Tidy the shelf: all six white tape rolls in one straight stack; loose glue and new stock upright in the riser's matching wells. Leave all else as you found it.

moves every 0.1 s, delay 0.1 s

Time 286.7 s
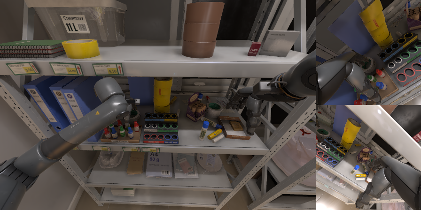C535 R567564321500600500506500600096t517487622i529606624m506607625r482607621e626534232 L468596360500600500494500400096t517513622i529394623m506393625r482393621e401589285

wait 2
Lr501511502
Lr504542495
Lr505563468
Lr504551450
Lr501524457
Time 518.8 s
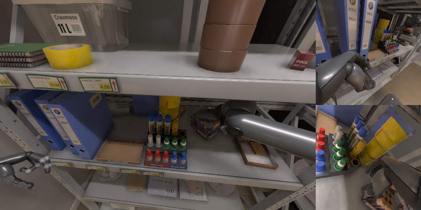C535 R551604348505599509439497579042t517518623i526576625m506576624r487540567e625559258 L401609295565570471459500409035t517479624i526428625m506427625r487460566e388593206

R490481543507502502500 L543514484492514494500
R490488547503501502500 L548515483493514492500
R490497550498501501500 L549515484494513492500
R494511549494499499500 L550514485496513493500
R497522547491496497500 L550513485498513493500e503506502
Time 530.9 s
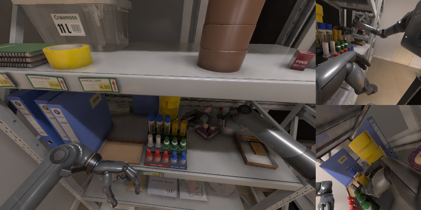C535 R536596349411524462461500592031t516521624i525568625m506569625r487542559e617587260 L474618285545562436413515454060t517492624i527415625m506415625r487460566e394609228

R525476480503496497500t500486500i501516500m500515500r500499505 L477503500489486499500
R524483464505493495500t500491500r500499504 L475497503491486500500
R519492454506492494500m500506500r500499504 L473486508493486501500
R514499451505491493500 L472476512494485502500
R510506451504489493500e509494468 L472469515496484503500
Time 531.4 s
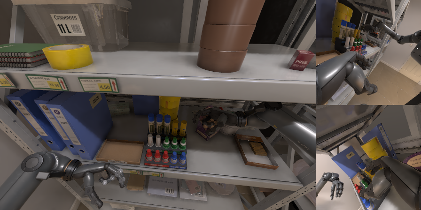C535 R547588333417535456452497588060t516509624i527585625m506585625r487541566e624578250 L461615288563551441429506430060t517492624i527415625m506415625r487460566e394606214

R507512453504488492500 L475467515498484503500
R504521460502487490500 L483474510498487501500
R504526469500486490500 L490484505497490500500
R509523480501489495500 L496493503498494499500
R514517490503493499500 L499498502
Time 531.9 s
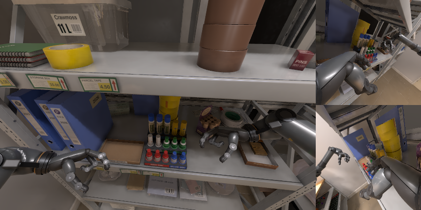C535 R551597311435549441434502575060t516509624i527585625m506585625r487540567e628574238 L452601294574551456448501415060t517492624i527415625m506415625r487460566e393602209

R511510496 L500499501499499500500
R505504498
R501500499500499500500
hold
hold
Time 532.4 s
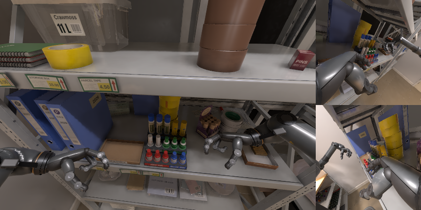C535 R555601309438550440430500572060t516509624i527585625m506585625r487540567e627575236 L451601294575550456449500414060t517492624i527415625m506415625r487460566e393602208

hold
L501500500
hold
hold
L501501500
hold
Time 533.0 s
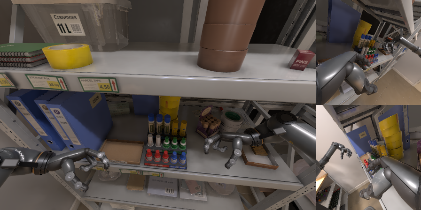C535 R555601309438550440430500572060t516509624i527585625m506585625r487540567e627575236 L452601294575550456449500414060t517492624i527415625m506415625r487460566e393602208

hold
hold
hold
hold
hold
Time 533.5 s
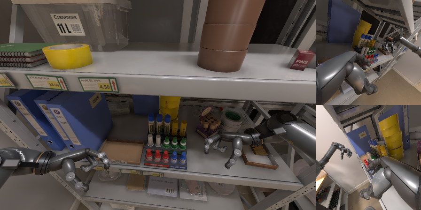C535 R555601309438550440430500572060t516509624i527585625m506585625r487540567e627575236 L452601294575550456449500414060t517492624i527415625m506415625r487460566e393602208

hold
hold
hold
hold
hold
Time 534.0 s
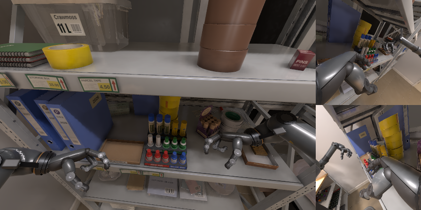C535 R555601309438550440430500572060t516509624i527585625m506585625r487540567e627575236 L452601294575550456449500414060t517492624i527415625m506415625r487460566e393602208

done
